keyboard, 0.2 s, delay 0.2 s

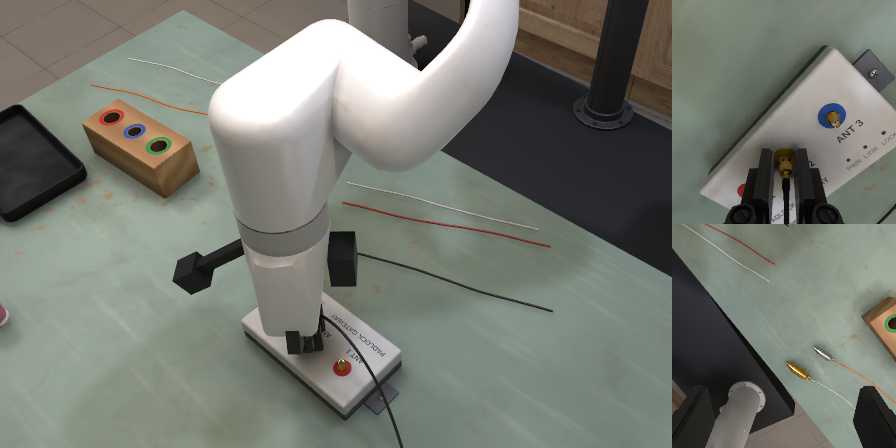R -116 363 716, 14 99 -10, -98 12 -15, 89. L -81 590 405, 0 100 0, 6 0 100, 14. Camera 653, -6 74 67, 100 9 0

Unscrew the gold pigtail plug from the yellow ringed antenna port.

L> e24 z8
